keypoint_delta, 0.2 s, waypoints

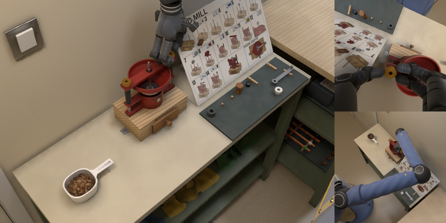R 13 879 941, 0 100 0, -50 0 -87, 27, tips 0 -26 159, 15 24 160, -15 24 160. Base. Camera 1095, 0 78 63, 100 0 0

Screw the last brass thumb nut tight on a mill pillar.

R501500500495499492503499506t500505500i500495500m500495500 B500500500
